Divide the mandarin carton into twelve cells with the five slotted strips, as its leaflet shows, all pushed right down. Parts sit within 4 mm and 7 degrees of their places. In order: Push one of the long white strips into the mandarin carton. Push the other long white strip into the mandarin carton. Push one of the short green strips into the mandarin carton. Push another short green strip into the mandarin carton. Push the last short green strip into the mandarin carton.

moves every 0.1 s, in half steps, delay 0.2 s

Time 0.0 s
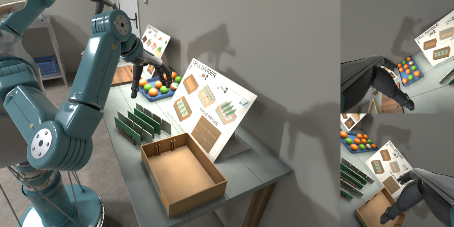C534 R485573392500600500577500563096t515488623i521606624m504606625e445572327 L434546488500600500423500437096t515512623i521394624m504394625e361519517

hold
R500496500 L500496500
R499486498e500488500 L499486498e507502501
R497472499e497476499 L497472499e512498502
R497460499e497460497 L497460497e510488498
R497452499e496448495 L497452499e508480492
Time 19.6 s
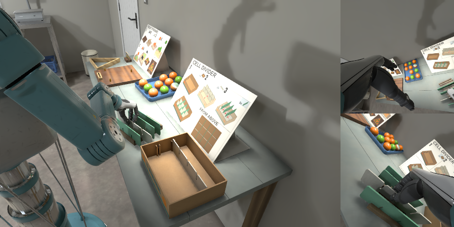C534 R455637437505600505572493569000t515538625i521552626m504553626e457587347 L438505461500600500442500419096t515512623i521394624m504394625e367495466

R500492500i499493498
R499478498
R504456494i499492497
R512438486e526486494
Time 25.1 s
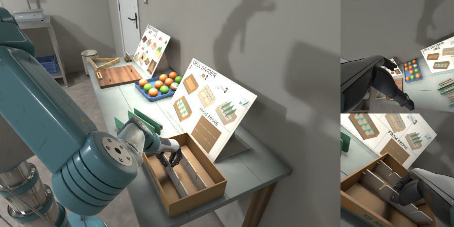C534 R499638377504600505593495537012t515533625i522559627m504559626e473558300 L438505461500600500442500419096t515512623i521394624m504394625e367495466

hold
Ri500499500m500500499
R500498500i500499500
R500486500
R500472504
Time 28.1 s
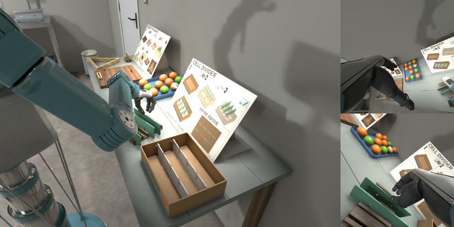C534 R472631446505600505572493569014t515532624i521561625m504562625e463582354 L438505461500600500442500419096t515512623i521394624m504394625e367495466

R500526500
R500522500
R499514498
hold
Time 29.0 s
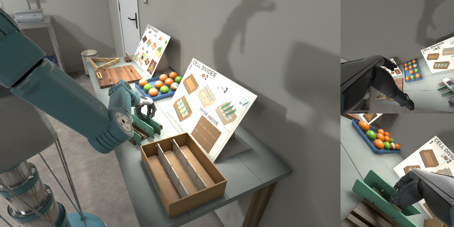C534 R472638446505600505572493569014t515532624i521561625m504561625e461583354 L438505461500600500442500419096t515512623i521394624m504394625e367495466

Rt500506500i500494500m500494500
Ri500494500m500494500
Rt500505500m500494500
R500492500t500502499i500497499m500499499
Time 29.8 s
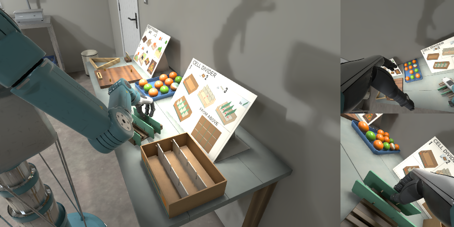C534 R473635446505600505572493569000t515538624i521552626m504553625e463582353 L438505461500600500442500419096t515512623i521394624m504394625e367495466

R526432452498492501500t501509497e549470451
R532446441498482501500i500493498
R531464439498470501500
R531480444500464500500
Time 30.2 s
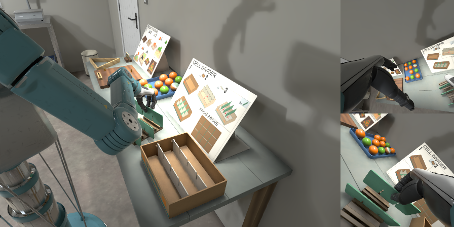C534 R477620439505600505569493572000t515539624i521552625m504553625e471577344 L438505461500600500442500419096t515512623i521394624m504394625e367495466

R528488447500462500500
R527494450500462500500
R527498452500460500500
R526502452499460503500
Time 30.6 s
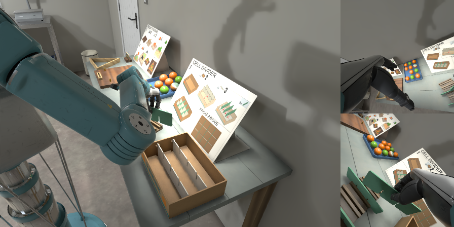C534 R482616427504600506548493587000t515539624i522552626m504554625e480566328 L438505461500600500442500419096t515512623i521394624m504394625e367495466

R526502452499460503500
R526500454500462500500
R524502455500462500500
R524502455500462500500
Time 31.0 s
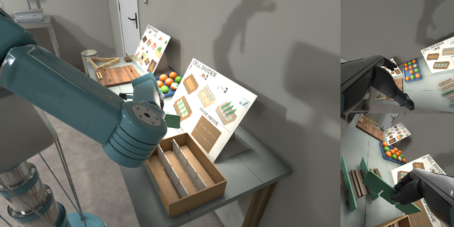C534 R488616417501600507521493598000t515539624i522552626m504554625e485554318 L438505461500600500442500419096t515512623i521394624m504394625e367495466

R526502454500460500500
R527502452498460501500
R527502450498462501500
R528502447501462502500
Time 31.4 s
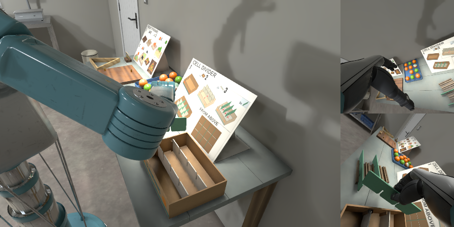C534 R493617407500600507493493600000t515539624i522552626m504554625e488544313 L438505461500600500442500419096t515512623i521394624m504394625e367495466

R531502444501460502500
R528500447500466500500
R522500454500476500500
R517500467500488500500
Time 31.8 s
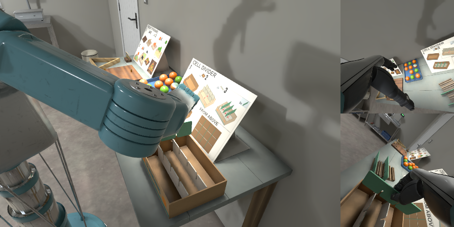C534 R499617396498600506467493594000t515539624i522552626m504554625e487541310 L438505461500600500442500419096t515512623i521394624m504394625e367495466

hold
hold
hold
hold
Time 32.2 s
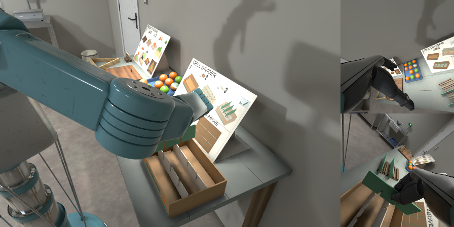C534 R502617390497600506459493591000t515539624i522552626m504554625e487540309 L438505461500600500442500419096t515512623i521394624m504394625e367495466

R497516497501506502500
R496532495504510505500
R496538495
R499536498
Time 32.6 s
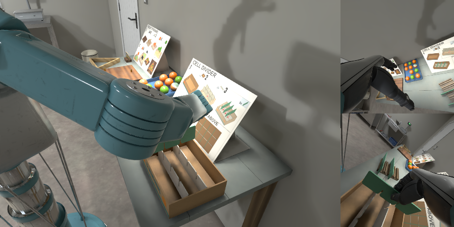C534 R501620390496600507463491592000t515539624i522552626m504554625e487542309 L438505461500600500442500419096t515512623i521394624m504394625e367495466

R500536500
R500536500
R500536500
R500536500
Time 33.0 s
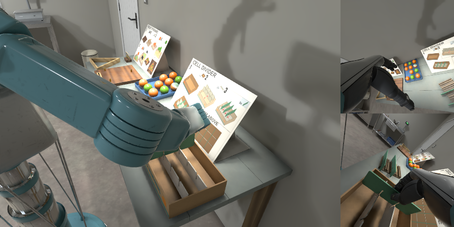C534 R501628390495600508463491593000t515539624i522552626m504554625e486547311 L438505461500600500442500419096t515512623i521394624m504394625e367495466

R500534500
R500534500
R500534500
R500530500
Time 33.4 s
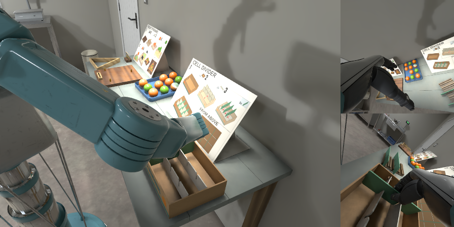C534 R501635390495600508463491593000t515539624i522552626m504554625e484552313 L438505461500600500442500419096t515512623i521394624m504394625e367495466

R500518500
hold
hold
hold
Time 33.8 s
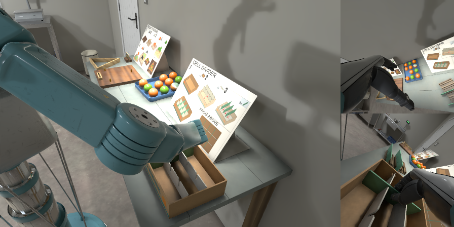C534 R501639390495600508464491593000t515539624i522552626m504554625e483555314 L438505461500600500442500419096t515512623i521394624m504394625e367495466

Rt502507498i499495498
Rt501502499i500498499m500499499
Rt500499500i500501500m500501500
Rt500499500i500502500m500502500
Rt500498500i500502500m500502500
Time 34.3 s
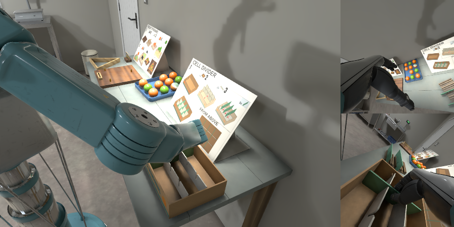C534 R501639390495600508463491593000t515538624i522552626m504554625e483555314 L438505461500600500442500419096t515512623i521394624m504394625e367495466

Rt500498500i500503500m500503500
Rt500494500i500507500m500506500
Rt500496500i500507500
hold
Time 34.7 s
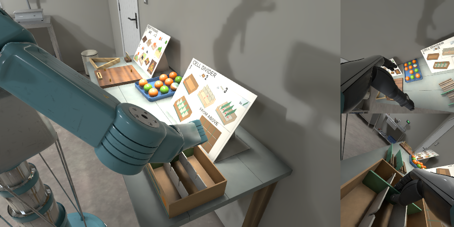C534 R501639390495600508463491593007t515535624i522556626m504558625e483555314 L438505461500600500442500419096t515512623i521394624m504394625e367495466

hold
R500498500
R500486500
R499472503500502500500
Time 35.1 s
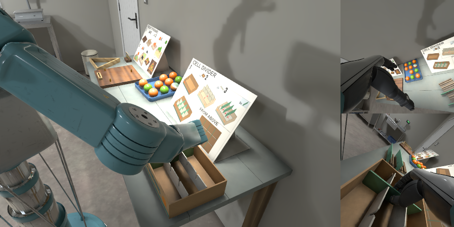C534 R501639390495600508463491593014t515532624i522561626m504561625e483555314 L438505461500600500442500419096t515512623i521394624m504394625e367495466

R492456512500506500500e512464488
R483446522500512500500
R474446537498522501500
R466454547498532501500
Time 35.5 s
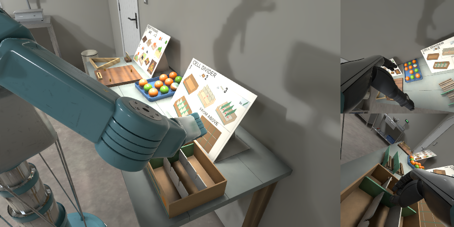C534 R499631392496600508468491594014t515532624i522561626m504561625e486548312 L438505461500600500442500419096t515512623i521394624m504394625e367495466

R463466550500536500500
R463478550500536500500
R463486550501536502500e497522512
R462490553501536502500e488544514
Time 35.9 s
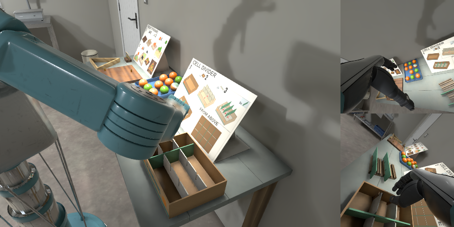C534 R492624402498600507491492599014t515532624i522561626m504561625e487544312 L438505461500600500442500419096t515512623i521394624m504394625e367495466

R463496550500538500500
R467498551499540498500
R467498551499540498500
R467498551500538500500
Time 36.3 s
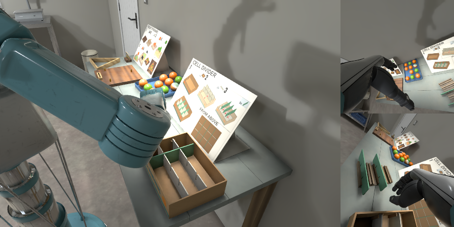C534 R484622413500600507517493598014t515532624i522561626m504561625e484555316 L438505461500600500442500419096t515512623i521394624m504394625e367495466

R465500552500538500500
R465502552499538498500
R462504555499538498500
R461506558499538498500
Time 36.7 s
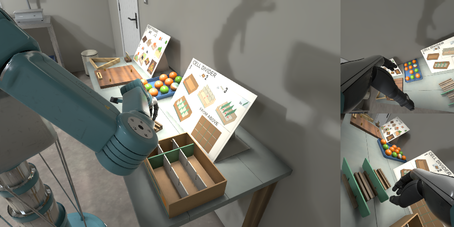C534 R477622423502600507544493590014t515532624i522561626m504561625e477569326 L438505461500600500442500419096t515512623i521394624m504394625e367495465

R458512559499538498500
R458518559499536498500e442546585
R464526550499528498500
R477530533500516500500
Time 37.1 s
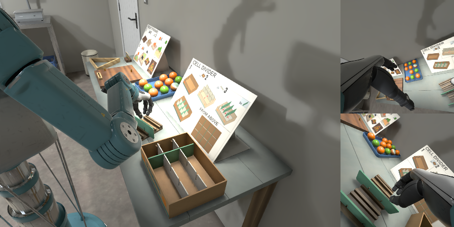C534 R469625436504600505567493574014t515532624i522561626m504561625e465582342 L438505461500600500442500419096t515512623i521394624m504394625e367495465

R489522515500506500500
R495510504
hold
hold
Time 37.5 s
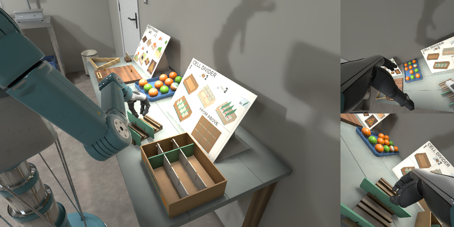C534 R466629440505600505572493569014t515532624i522561626m504561625e461584348 L438505461500600500442500419096t515512623i521394624m504394625e367495466

hold
R498514496
R497526493
R496532495
R497528499
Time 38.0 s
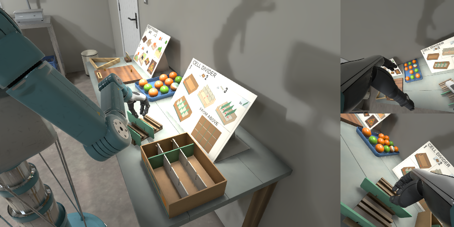C534 R466631440505600505572493569014t515532624i522561626m504561625e460585348 L438505461500600500442500419096t515512623i521394624m504394625e367495466

R500524500
R500522500
R500514500
hold
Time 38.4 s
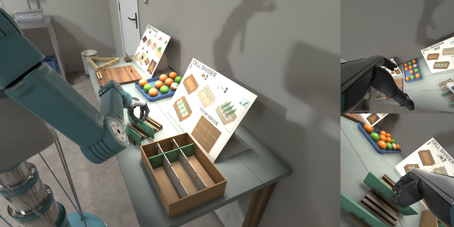C534 R465637439505600505572493569014t515532624i522561626m504561625e458586347 L438505461500600500442500419096t515512623i521394624m504394625e367495466

hold
Rt500503500i499496500m501497500
Rt500505500i499494500m501495500
Rt500505500i500494500m500495500
Rt500505500i500493500m500495500
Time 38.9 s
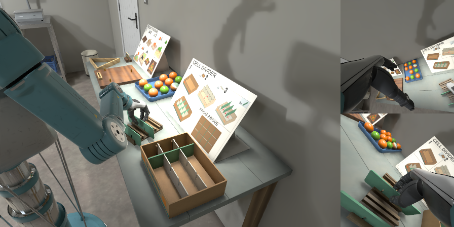C534 R465638439505600505572493569011t515534624i521560626m504560625e458586347 L438505461500600500442500419096t515512623i521394624m504394625e367495466

Rt500504500i500494500m500495500
Rt500504500m500494500
Rt500502499i500496498m500499499
Rt501506497i500494497m500499498
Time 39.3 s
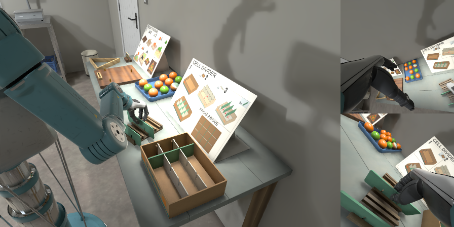C534 R465638439505600505572493569001t515538625i521553627m504554626e458586347 L438505461500600500442500419096t515512623i521394624m504394625e367495466

R502498499t501510496i499493497m500499498
R502486499i499494498
R501468497
R506446489
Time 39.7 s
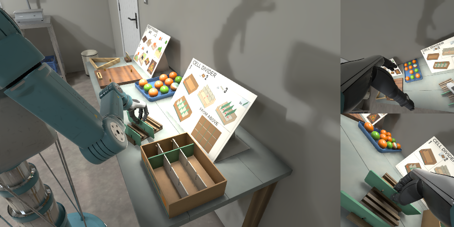C534 R466637439505600505572493569000t515539624i521552626m504553625e458586347 L438505461500600500442500419096t515512623i521394624m504394625e367495466

R513428479e534482483
R527426461500494500500
R539434444500486500500
R546452433498474501500
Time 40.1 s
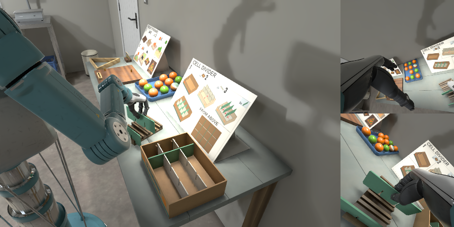C534 R467625436505600505571493570000t515539624i521552626m504554625e465582343 L438505461500600500442500419096t515512623i521394624m504394625e367495466

R545470431498466501500
R544486434500462500500
R542494439500460500500
R539498442500460500500
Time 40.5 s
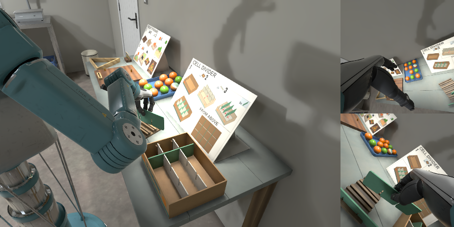C534 R476616422504600506556493582000t515539624i521552626m504554625e476570325 L438505461500600500442500419096t515512623i521394624m504394625e367495466

R538502445498462501500
R538502445498462501500
R536502446501462502500
R536502446501462502500
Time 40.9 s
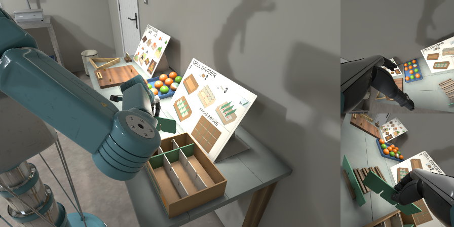C534 R484616410503600506531494595000t515539624i521552626m504554625e483553312 L438505461500600500442500419096t515512623i521394624m504394625e367495466

R538502445500462500500
R538500447500462500500
R537500448500464500500
R537502448500464500500
